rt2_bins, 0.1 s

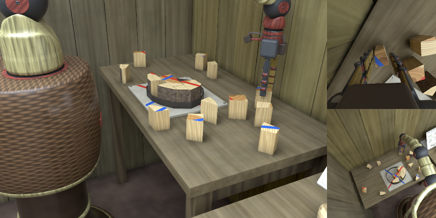R 781 22 78, 0 0 -100, -62 -78 0, 48. Base. Camera 258 -904 497, 15 88 -44, 98 -17 -1

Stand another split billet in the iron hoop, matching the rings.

0 128 128 128 128 128 128 193 128 128 128
